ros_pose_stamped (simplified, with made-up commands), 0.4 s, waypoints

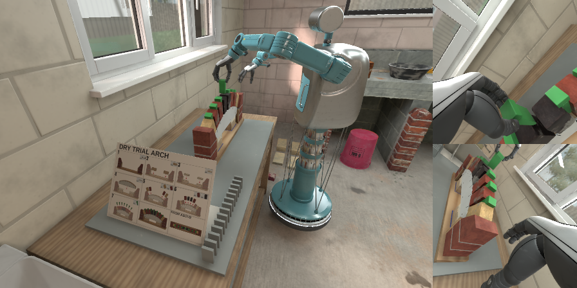R 475 -300 294, 22 6 -97, 75 62 21, 88, tips 15 -5 125, 21 99 126, 4 98 125. L 598 107 402, 3 14 -99, -98 20 0, 31, tips 15 -24 124, 21 -70 125, 4 -70 125. Base. Camera 446 1346 709, 14 -85 -50, -99 -15 -2
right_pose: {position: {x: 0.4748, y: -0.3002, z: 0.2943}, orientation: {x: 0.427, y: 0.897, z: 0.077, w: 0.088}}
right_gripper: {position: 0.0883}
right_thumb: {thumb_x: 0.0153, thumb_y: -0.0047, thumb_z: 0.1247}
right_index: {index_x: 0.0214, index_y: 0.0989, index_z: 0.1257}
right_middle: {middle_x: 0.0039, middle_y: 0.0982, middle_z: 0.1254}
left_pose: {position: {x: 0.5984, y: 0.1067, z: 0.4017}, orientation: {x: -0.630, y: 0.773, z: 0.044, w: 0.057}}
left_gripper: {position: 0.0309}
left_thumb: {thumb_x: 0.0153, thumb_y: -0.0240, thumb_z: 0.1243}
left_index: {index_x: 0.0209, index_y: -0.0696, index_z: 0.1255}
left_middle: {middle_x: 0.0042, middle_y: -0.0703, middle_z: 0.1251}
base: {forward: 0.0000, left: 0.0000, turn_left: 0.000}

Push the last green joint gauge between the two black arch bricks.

right_pose: {position: {x: 0.4747, y: -0.3003, z: 0.2943}, orientation: {x: 0.427, y: 0.897, z: 0.077, w: 0.088}}
right_gripper: {position: 0.0882}
right_thumb: {thumb_x: 0.0153, thumb_y: -0.0046, thumb_z: 0.1248}
right_index: {index_x: 0.0213, index_y: 0.0989, index_z: 0.1257}
right_middle: {middle_x: 0.0040, middle_y: 0.0984, middle_z: 0.1254}
left_pose: {position: {x: 0.5975, y: 0.1073, z: 0.3612}, orientation: {x: -0.628, y: 0.772, z: 0.068, w: 0.068}}
left_gripper: {position: 0.0159}
left_thumb: {thumb_x: 0.0170, thumb_y: -0.0413, thumb_z: 0.1202}
left_index: {index_x: 0.0205, index_y: -0.0586, index_z: 0.1226}
left_middle: {middle_x: 0.0044, middle_y: -0.0645, middle_z: 0.1233}
base: {forward: 0.0000, left: 0.0002, turn_left: 0.000}
